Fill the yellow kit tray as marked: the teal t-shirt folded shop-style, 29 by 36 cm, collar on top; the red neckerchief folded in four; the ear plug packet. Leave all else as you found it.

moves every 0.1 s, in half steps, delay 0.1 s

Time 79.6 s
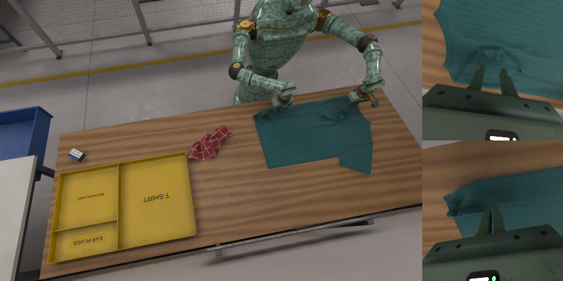C565 R593771425499600502596501527006e530718459 L692757422500600500402500482033e708705493

R512542507496498499504
R505532504498498499504
R502524501
R500518500500500500497
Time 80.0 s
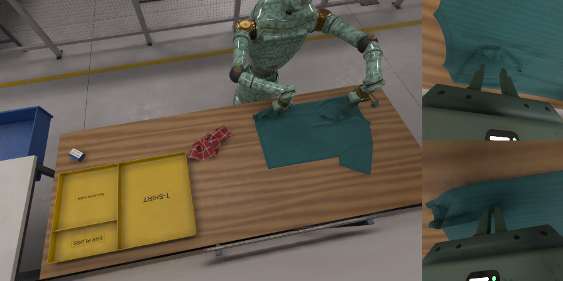C565 R594779426499600500596501528010e531723459 L692757422500600500402500482033e708705493

R500514503
R500508503
R499504502498500499497
hold
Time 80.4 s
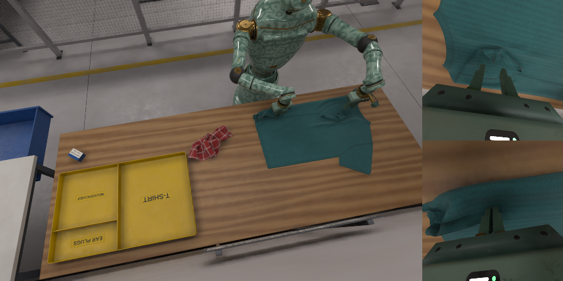C565 R594781426499600500596501528000e531724459 L692757422500600500402500482033e708705493

R500500500500500500507
hold
hold
hold
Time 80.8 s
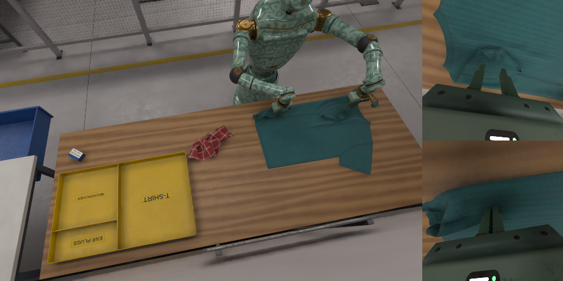C565 R594781426499600500596501528004e531724459 L692757422500600500402500482033e708706493

hold
R499502502
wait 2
R493502500500500500511
R488502499500500500521
R487502498
R487502498500500500511
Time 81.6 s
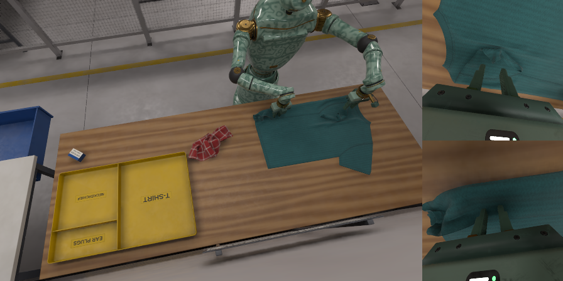C565 R593781425499600499596501528024e529724459 L692757422500600500402500482033e708705493

R485502497
R485502497502500501511
R487502498
R487502498499500502511
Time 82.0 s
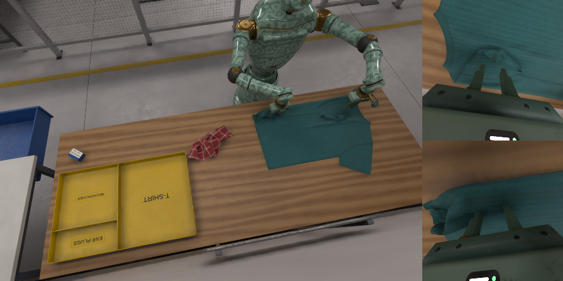C565 R591781425499600500596501528046e528724460 L692757422500600500402500482033e708706493

R485502497
R485502497500500500511
R485502497
R487502498500500500511
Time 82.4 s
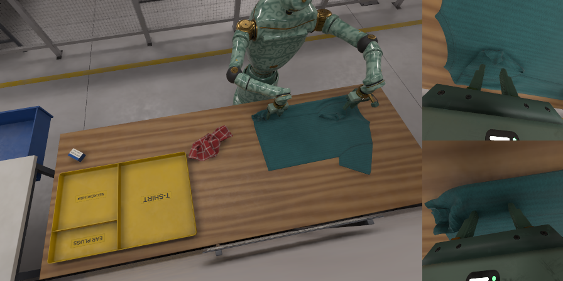C565 R588781424499600500596501528068e526725460 L692757422500600500402500482033e708705493

R485502497
R485502497500500500510
R485502497
R485502497502500501511
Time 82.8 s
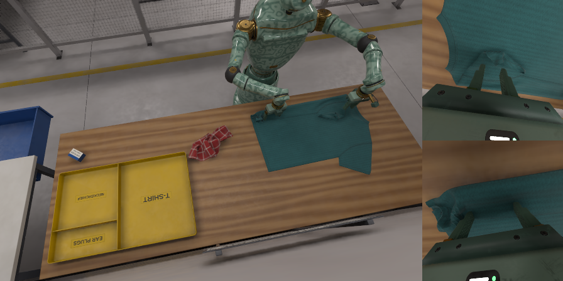C565 R586781423500600500596500528088e524725461 L692757422500600500402500482033e708705493

R485502497
R485502497499502502512
R485502497
R487502498500500500500
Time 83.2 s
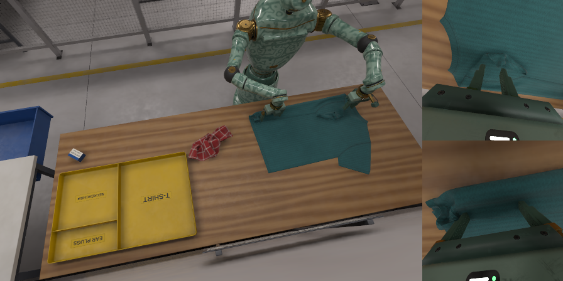C565 R583781422499600500596501528110e522724461 L692757422500600500402500482033e708705493

R491502499
R493502500
hold
R497502500
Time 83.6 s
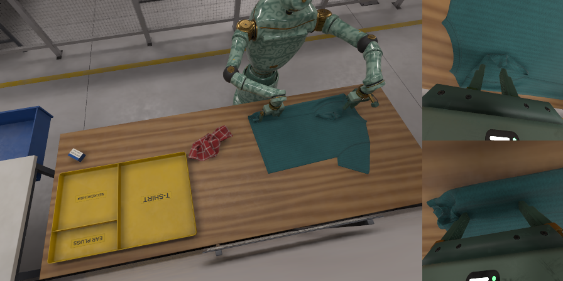C565 R582781422499600500596501528110e522724461 L692757422500600500402500482033e708705493

hold
hold
L474500506
L447502511
L427504516
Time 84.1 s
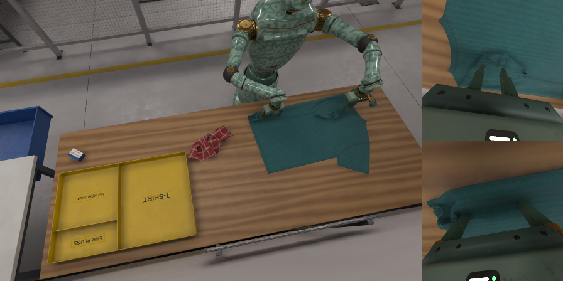C565 R582781422499600500596501528110e522724461 L686757423500600500402500482033e708705493

L416506520
L413510521
L415514518
L421518517
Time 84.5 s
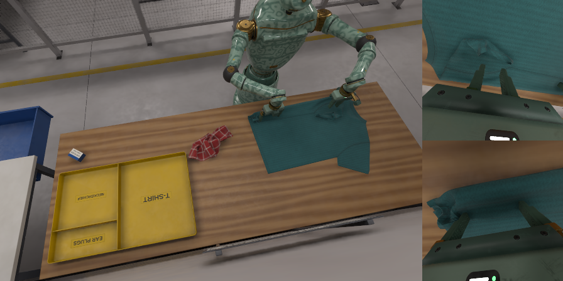C565 R582781422499600500596501528110e522724461 L668759427500600499402500482033e704705490

L425520517
L430522518502500501500
L434522519
L438522517
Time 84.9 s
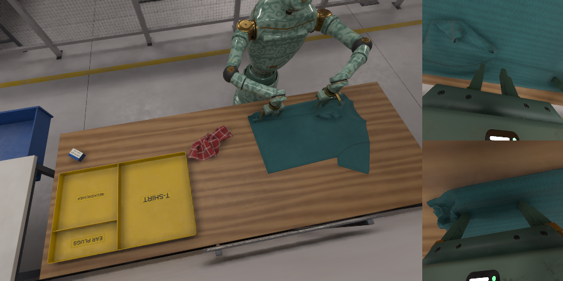C565 R582781422499600500596501528110e522724461 L652764431500600500402500482033e698706487

L441526516
L442534515
L445540517
L455540514
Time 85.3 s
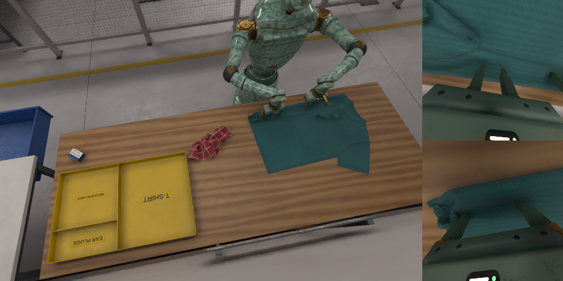C565 R582781422499600500596501528110e522724461 L639772434500600500402500482033e692709484

L469536509
L485530504
L496524502
L499520502
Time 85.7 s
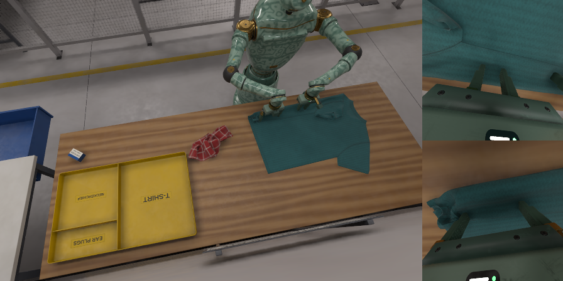C565 R582781422499600500596501528110e522724461 L635779436500600500402500482033e689713482

L500516500
L500510500
L500506500
hold
hold
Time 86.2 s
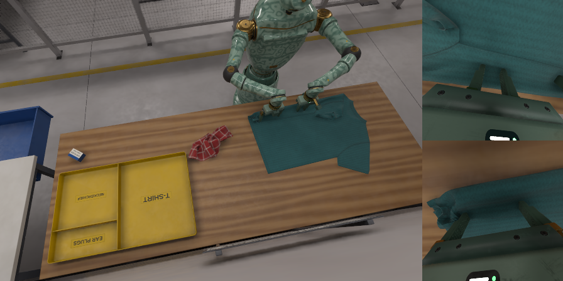C565 R582781422499600500596501528110e522724461 L635781436500600500402500482033e689715482

R497502500501500498500
R496500499501500496500
R494500498502500494500
R492500497502500494500
R488500496 L500506500
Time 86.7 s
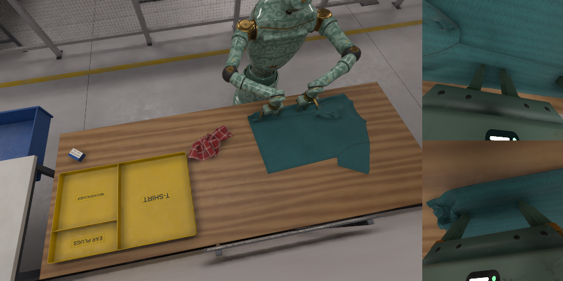C565 R581781422502600500596498528110e520725462 L635781436500600500402500482033e689715482

R486502495
R486502495
R486502495
R484502495501500498500
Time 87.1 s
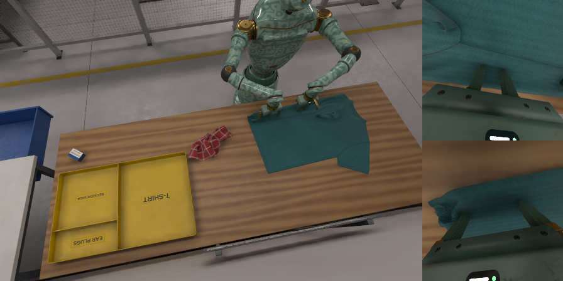C565 R579781421503600501596497528110e518725463 L635781436500600500402500482033e689715482

R482502494
R480504493
R480504493
R478504493 L502506501
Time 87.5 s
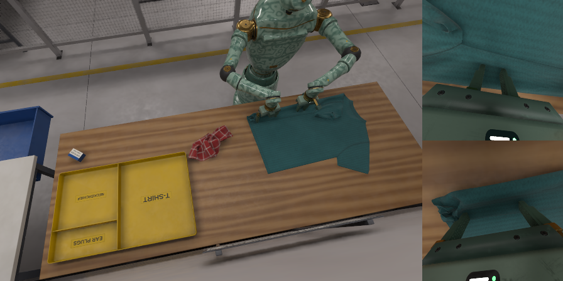C565 R576781420503600501596496528109e517725463 L635781435500600500402500482033e689715482

R476504492 L502506501
R476504492
R476504492
R476504492
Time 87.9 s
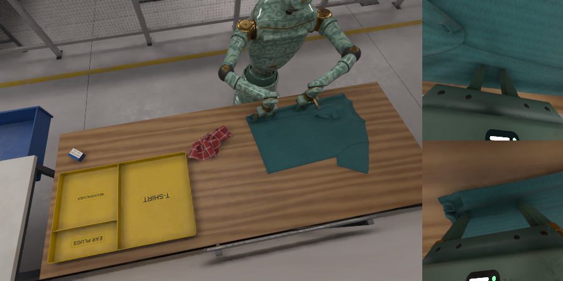C565 R572781419503600501596496528109e514725464 L635781435500600500402500483033e689715482

R473504493
R471504492
R471504492
R471504492
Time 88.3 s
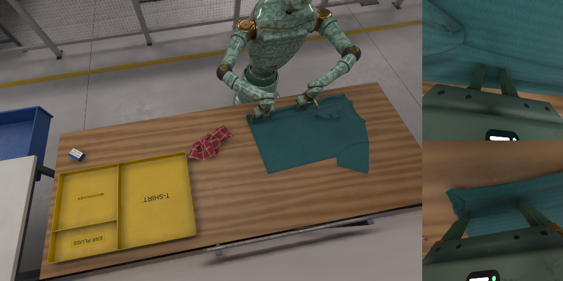C565 R567781417503600501596497528109e512725465 L635781436500600500402499483033e689715482

R471504492
R477502491
R485502494
R492500497
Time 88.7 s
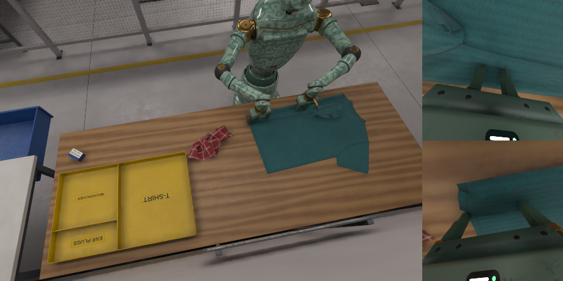C565 R562781416503600501596497528110e510725466 L635781435500600500402500483033e689715482

hold
hold
hold
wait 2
R498480503499492502494 L504484501500508500503
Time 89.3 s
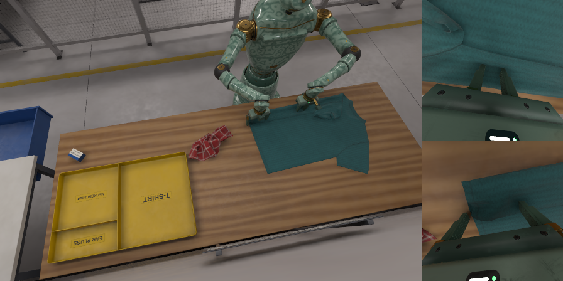C565 R561781415503600501596496528110e509725466 L635781435500600500402500483033e689715482

R498464506498482503486 L508464503500518500506
R499466509496472505500 L510462503500528500500
R496478509498468506480 L515472503500534500500
R497490508500466503500 L518486503500534500500
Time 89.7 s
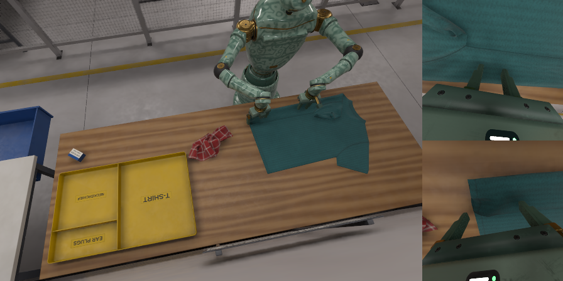C565 R561775417501600500590500543110e509722466 L636775436500600500400500498039e691712483

R499498509500464500474 L520496503500536500500
R499500512500464500500 L523500502498536499500
R499498512500464500494 L527498500498536499503
R499500512500466500500 L530498500500536500500
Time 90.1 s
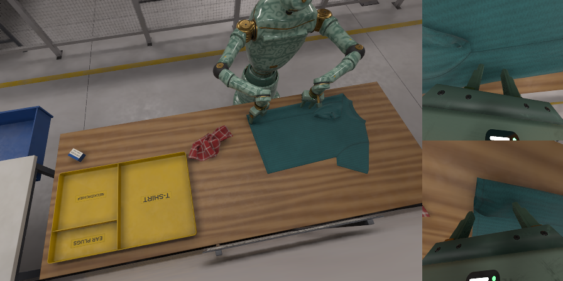C565 R561774418500600500575500566078e507723467 L641774436500600500403500526039e695714485

R499500512500466500494 L532500501500536500500
R499498512499464502500 L534500500500536500500
R498498513499464502494 L540500499500534500500
R498500513500466500500 L543500499500534500500
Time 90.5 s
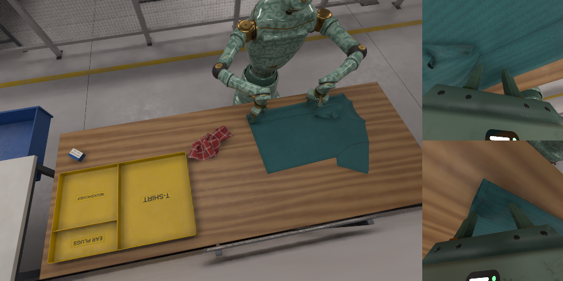C565 R560774421500600500554500584066e506725468 L649774436500600500414500551042e701716488

R499500512500466500494 L546498499498536499500
R501500513500464500500 L550498497498536499500
R499500514500464500494 L551500498500536500503
R498500516500466500500 L552500496500536500500
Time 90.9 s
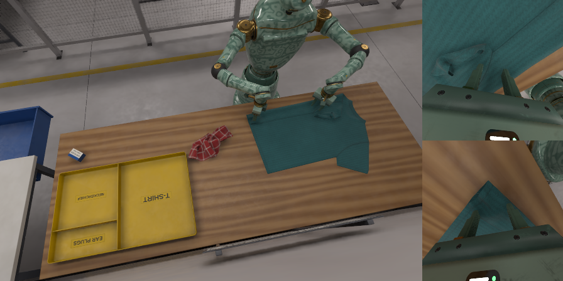C565 R560774423500600500530500595054e505726469 L659774435500600500431500573042e707719491

R498500516500466500494 L556498494500534500500
R499498514500464500500 L562500496500534500500
R499498514500464500494 L564500497498536499500
R500500517500466500500 L568498495498536499500
